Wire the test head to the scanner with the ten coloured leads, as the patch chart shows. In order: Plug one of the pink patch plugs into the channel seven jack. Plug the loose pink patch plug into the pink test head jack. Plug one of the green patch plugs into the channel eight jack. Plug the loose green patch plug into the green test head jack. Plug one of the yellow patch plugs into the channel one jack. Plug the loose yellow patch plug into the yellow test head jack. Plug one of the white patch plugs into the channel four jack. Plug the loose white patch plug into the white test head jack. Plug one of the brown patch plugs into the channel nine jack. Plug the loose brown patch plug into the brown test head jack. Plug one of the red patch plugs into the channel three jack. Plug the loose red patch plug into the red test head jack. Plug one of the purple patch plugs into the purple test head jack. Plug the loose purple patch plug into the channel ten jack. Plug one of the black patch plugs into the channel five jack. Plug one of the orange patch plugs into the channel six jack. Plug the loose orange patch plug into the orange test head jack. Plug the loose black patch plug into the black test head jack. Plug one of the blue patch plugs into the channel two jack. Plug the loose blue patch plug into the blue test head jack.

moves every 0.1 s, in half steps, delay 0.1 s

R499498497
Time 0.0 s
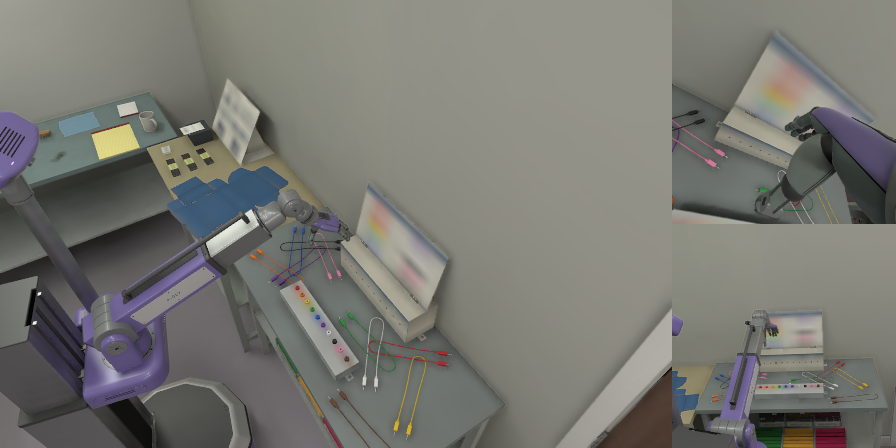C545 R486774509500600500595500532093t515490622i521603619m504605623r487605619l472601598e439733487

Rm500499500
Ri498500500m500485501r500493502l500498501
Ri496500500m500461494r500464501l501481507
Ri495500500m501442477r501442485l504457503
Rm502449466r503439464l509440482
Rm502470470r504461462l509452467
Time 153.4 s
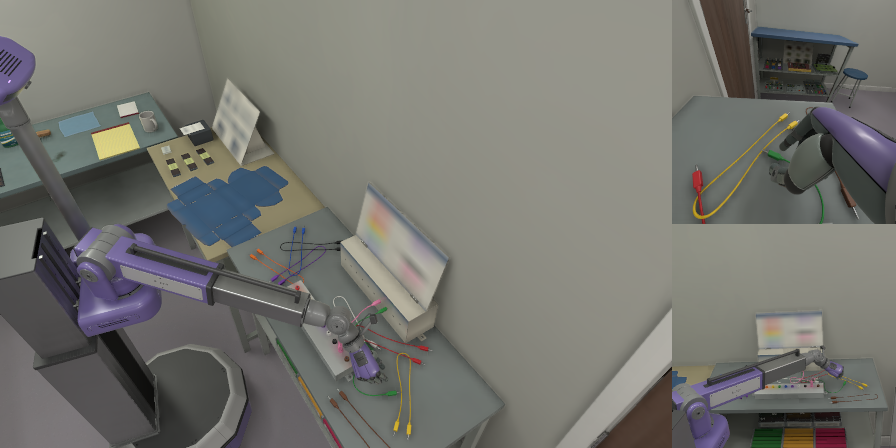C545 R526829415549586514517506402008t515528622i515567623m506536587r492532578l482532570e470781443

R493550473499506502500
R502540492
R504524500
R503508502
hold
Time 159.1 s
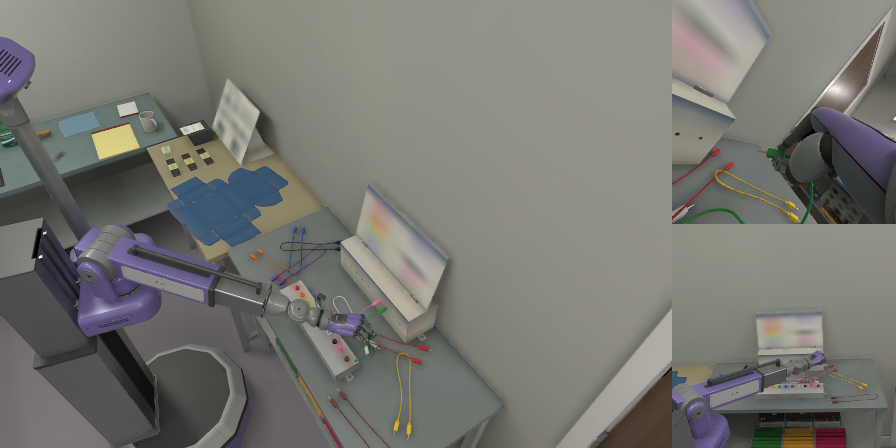C545 R516809440564575485575435488000t515540622i517561622m507532571r492529564l483531557e440784453

R462504570447446492500
R461504572447446492500
R458504573447444492500
R458504573448444490500
R455504573448442490500
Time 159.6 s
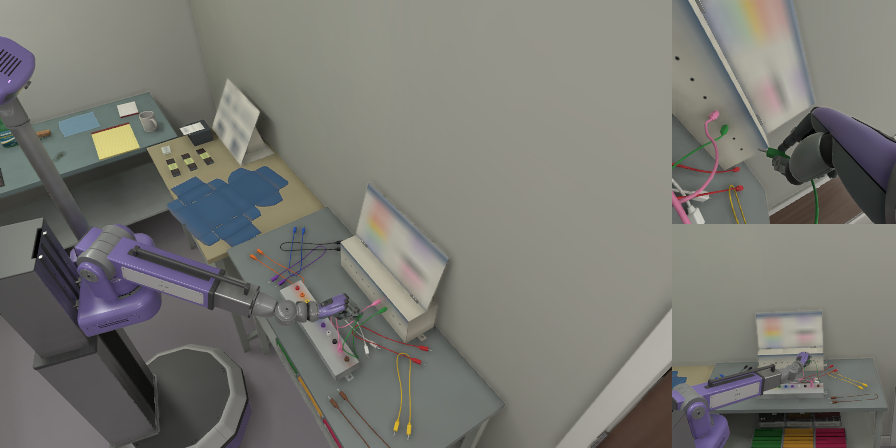C545 R507809458576563484561439551000t516540622i517561622m507532571r492529564l483531557e430786454

R453504572449442489500
R451502569451442488500
R445502567454440487500
R435500564457440487500t506527486i504473490
R423500553459442488500
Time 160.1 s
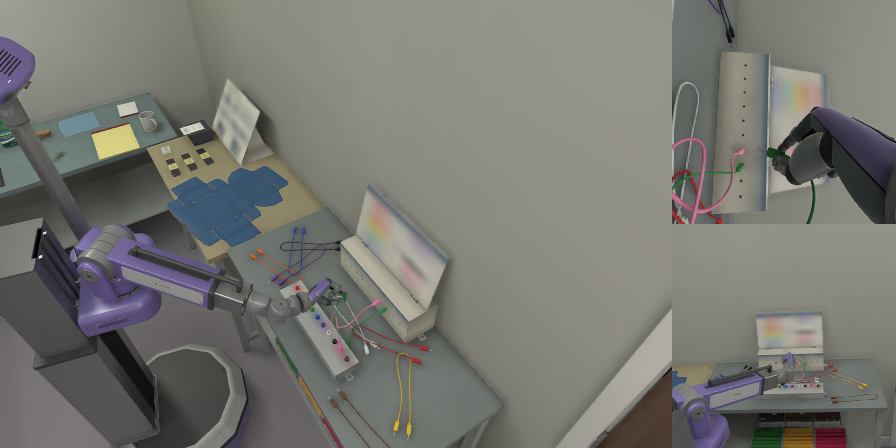C545 R495809476586550500520467592000t516540622i517561622m507532571r492529564l483531557e424784455

R408498535461444487500
R399504515465450489500
R395522497471458495500
R413546491478468501500
R450568494488480505500
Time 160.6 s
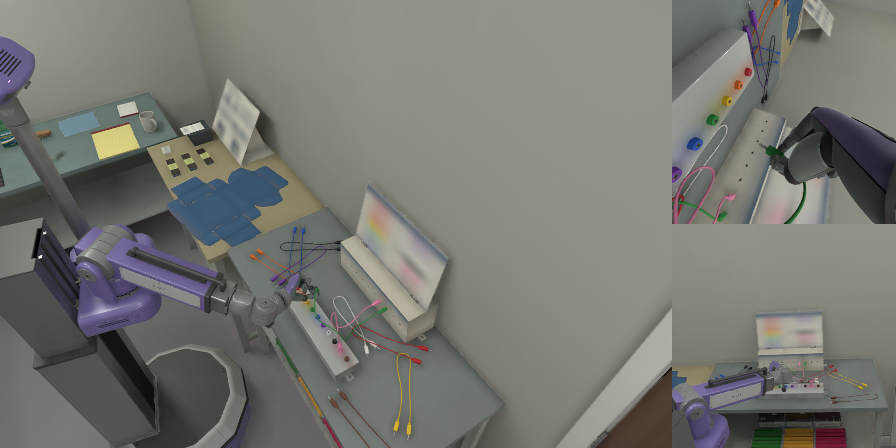C545 R473811483587545520480495598000t520539622i517560622m507532570r492529564l483531557e414780453

R484576500495490504500
R502560504t501527485i504475490
R505534503499498502500
R502514501t501526486i504477491m500500499
Rt499517492i502484495l501500500
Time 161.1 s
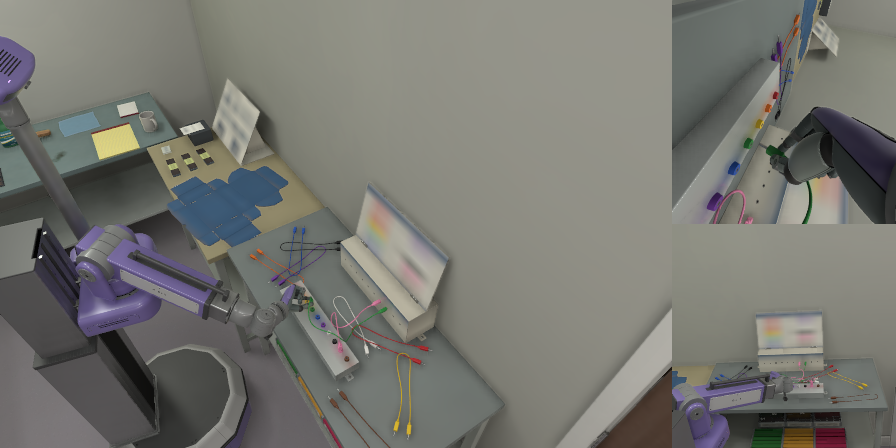C545 R468826483584548526471500596000t520540622i516561622m507532570r492529564l483531557e413790451

Rt498512495i502488497
Rt498511496
hold
Rt499512495
hold
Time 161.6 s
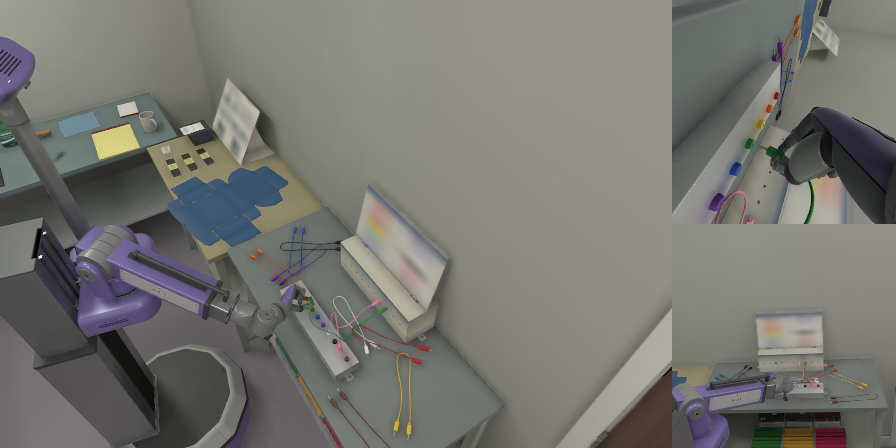C545 R468826483584548526471500596000t518539623i516561622m507532570r492528564l483531556e413790451

R500500500
hold
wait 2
R500500500497500498500
R497504501490500497500
R497506501486500496500
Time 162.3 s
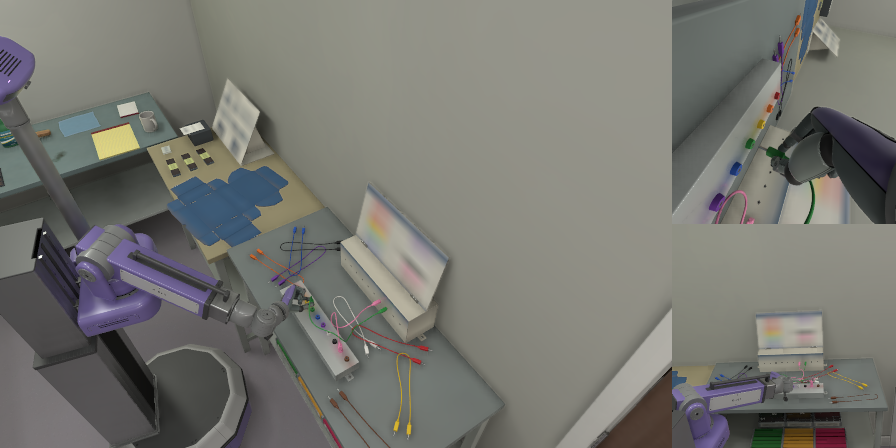C545 R468826483584548525471501596000t517539622i516560622m507532570r492528564l483531556e413790451

R497508501
R498508499
R498510499
R498510499
R500510500
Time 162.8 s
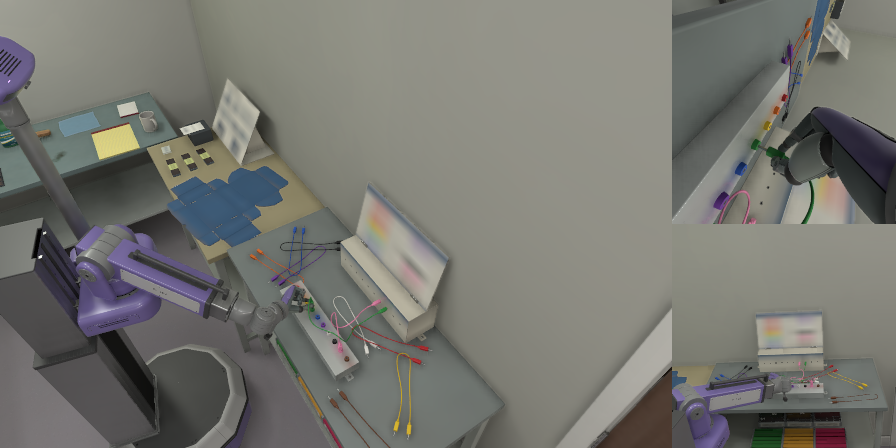C545 R467828483585548522471507595000t517539622i516560622m507532570r492528564l483531556e412791453

R500510500
R500510500t501515494l500500501
R500498500t502518492i502485495
Rt504520491i503483495
Rt503519492
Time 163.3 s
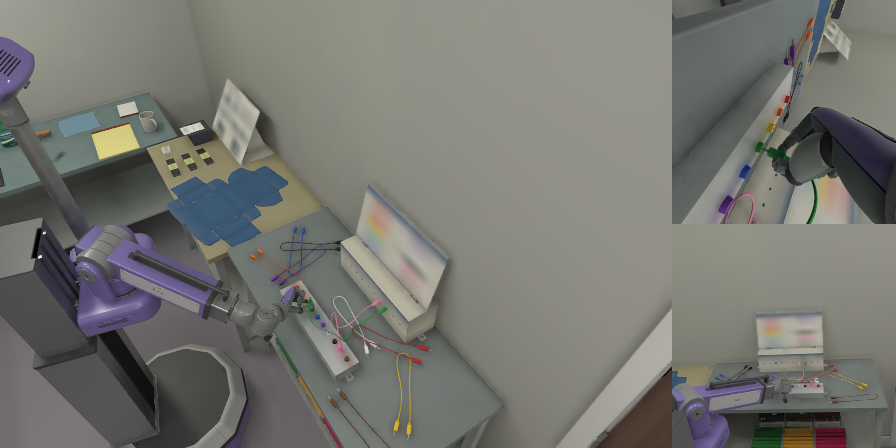C545 R467830483585548522471507595000t516539622i516561622m507532570r492528564l483531556e412792453

hold
Rt502518492
hold
Rt503523489i504477492m500500501
R501502498502500501500t505533481i506466485l501500501
R501506498503500502500t506537476i508462481
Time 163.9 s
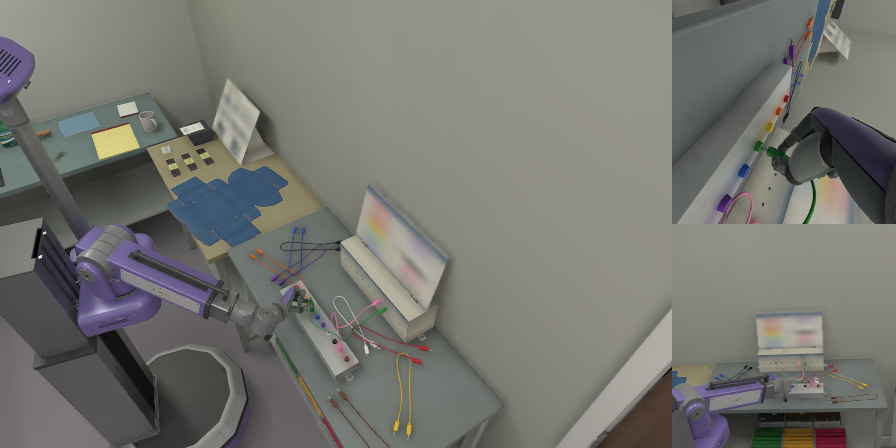C545 R467829483585548522471507595000t516540622i516561622m507532570r492528564l483531556e412792453

R501508498508500502500t505534480i507465484
R502512497510500503500t506537476i508462480
R503514495511500504500t507538475i508460479
R505514496511500504500i509460479
R504512498511500504500m500500499
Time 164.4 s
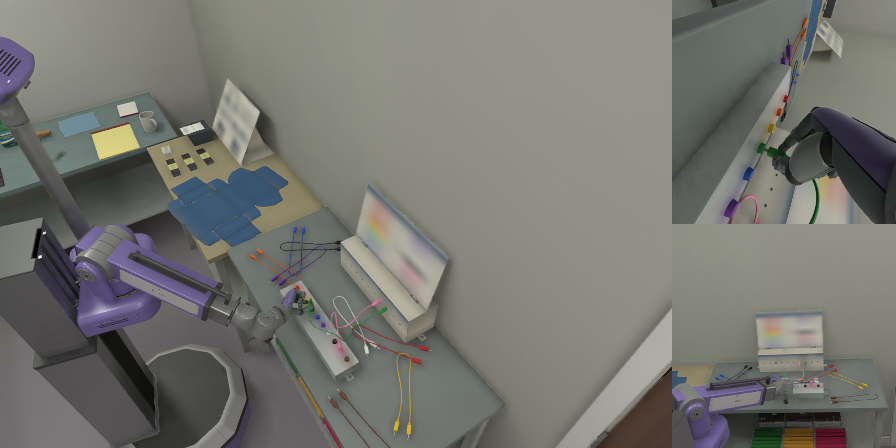C545 R468831483584548526471500596000t516541622i516561622m507533570r492528564l483531556e413795451

R504514498510500503500
R504516498508500502500
R504518498506500501500
R505518499503500502500t508537475
R505516499501500503500
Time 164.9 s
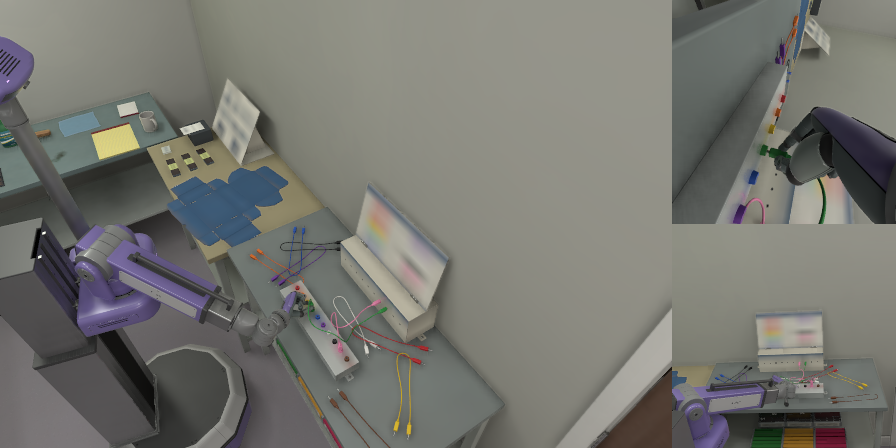C545 R467832482583547530471491595000t513542621i516562622m507533570r492528564l483531556e414798448

hold
hold
hold
R508514498503500502500
R509514496510500503500
R509516496511502504500
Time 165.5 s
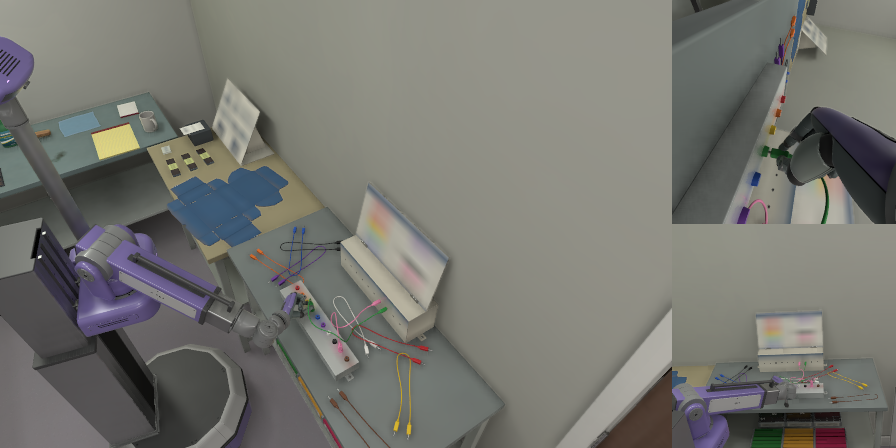C545 R467833482582547532470488595000t510543620i516563622m507533570r492528564l483531556e415800448

R506514497509502505500
R506512497505500503500
R505512499503500502500
R505512499t511533478i509456478
hold
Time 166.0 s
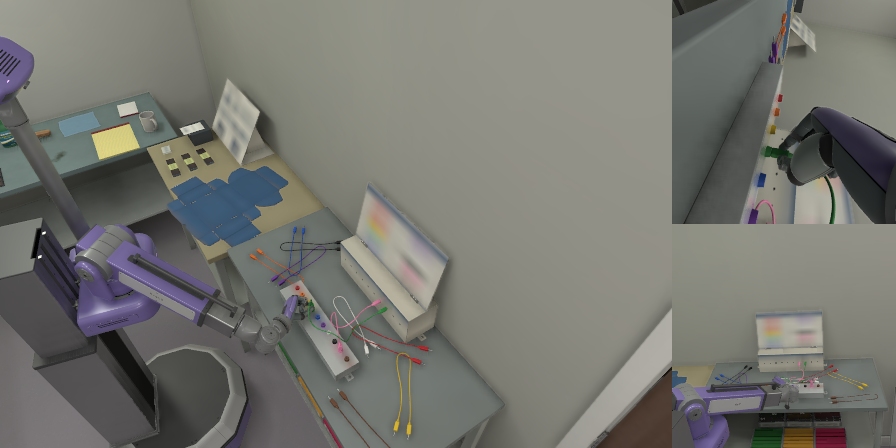C545 R468834482581547535471479593000t510545619i515564622m507533570r492528564l483531556e416803446

hold
R506506501t508526485i506466486
R506502501t503510496i502488497r500500499l500500501
R506500501t500500499i500501500r500499500l500499500
R506500501t499500500r499500500l501500500
R503500502t500499500i499500500r500501500l501500500
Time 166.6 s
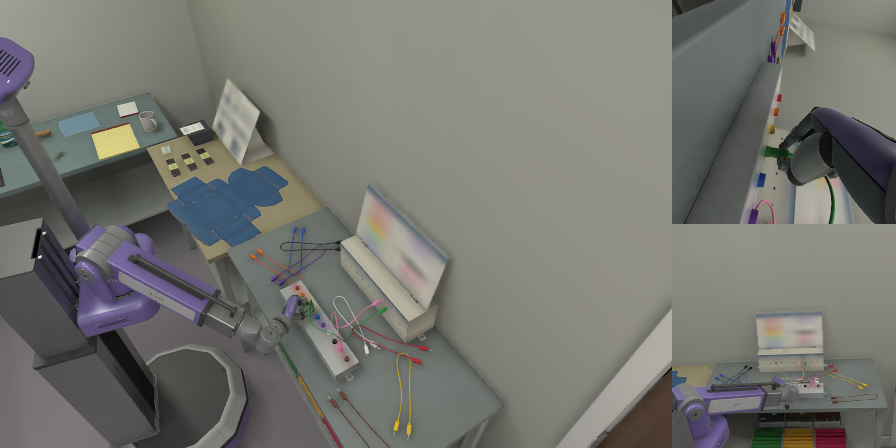C545 R468834482581547535471479594000t511544620i516566623m507533570r492528564l483531557e416803446

Rt500499500i499500500r500501500l500501500
R502498501t500497499i500502500
Rt501491500i500505500m500500504r500500503l500500505
Rt503487501m500501507l500500505
Rt504489502i500502500m500502512r499501509l500500509
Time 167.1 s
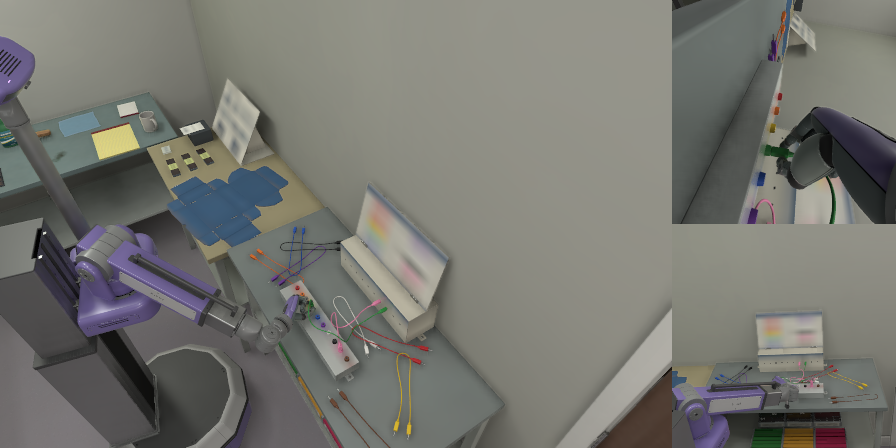C545 R469834482581547535472480594000t510539619i515569623m507532570r492529565l483531557e416802446

R494496499t503494502i500499500m500502507l500500505
R488492497503500499500i500498500m500502506l500500506
R482490494t501499501i500497500r500501503l500500504
R477492491i500497500m500501503r500501503l500500504
R472492488i500497500m499501505l500501502
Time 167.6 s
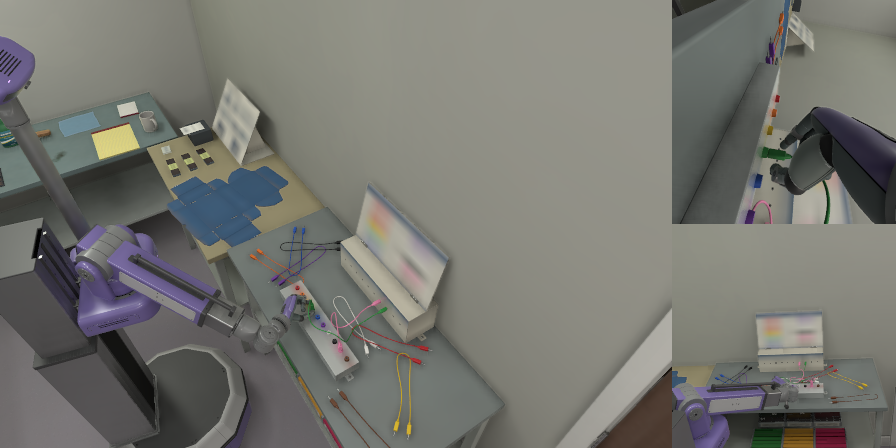C545 R467833482581547535471479593008t514529622i515569623m507535582r492530575l482531566e414802446

R468492484r500501502l500501502
R468492484
R470494487l500501502
R478496490l500501502
R486498492
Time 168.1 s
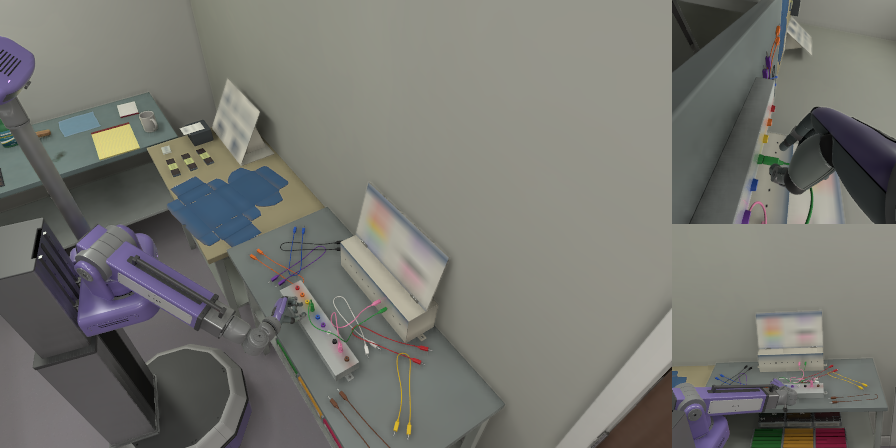C545 R460831479581546535471479593008t515528622i515566623m506536587r492531578l482531569e407800443

R493500496
hold
hold
hold
B501497500
B503490500
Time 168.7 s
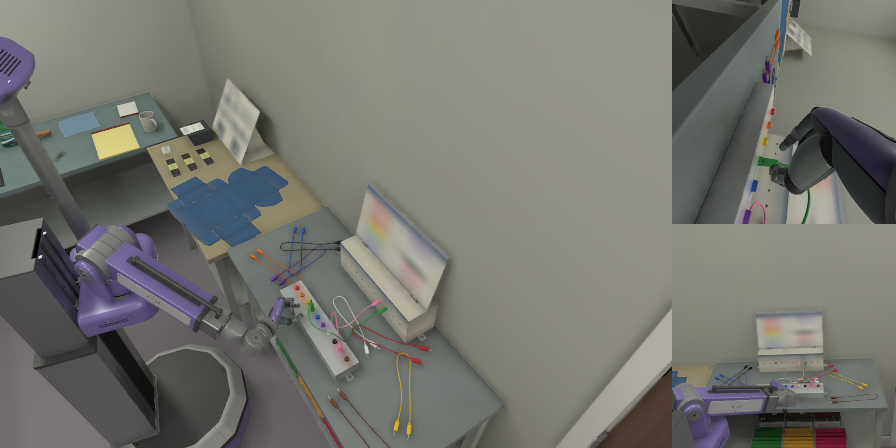C545 R457831477581547535471479593008t515528622i515566623m506536587r492532578l482532570e406800443

B505481500
B508470500
R500500496 B511461500
B514452501
B515446501
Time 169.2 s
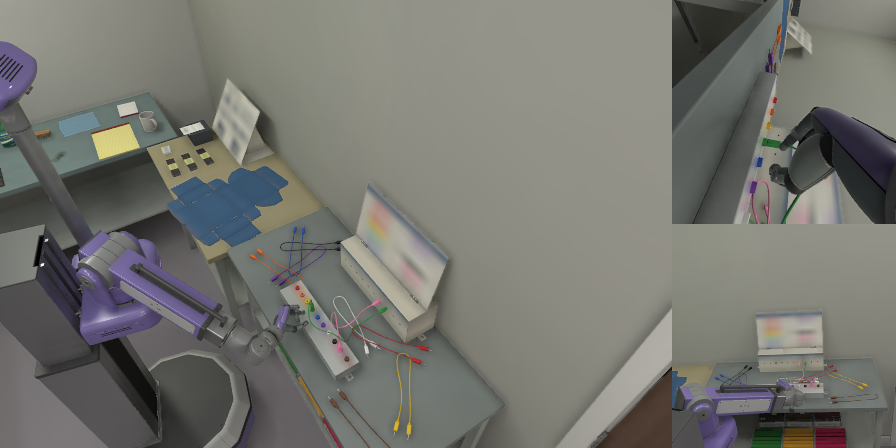C545 R464831468581547535472479593008t515528622i515566623m506536587r492532578l482532570e412800433

B516441500
B518435500
B519432500
B520431501
B519432501
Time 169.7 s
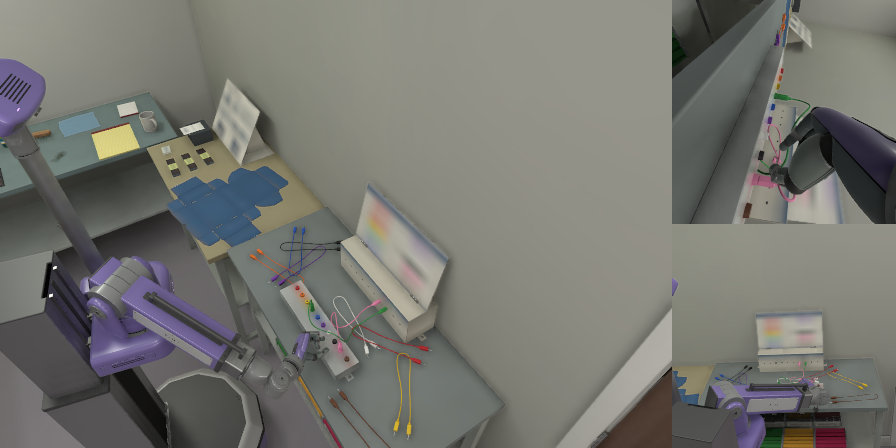C545 R480831444581547535471479593008t515528622i515566623m506536587r492532578l482532570e430800406

B519433500
B518435500
B517440500
B515447501
B513454500
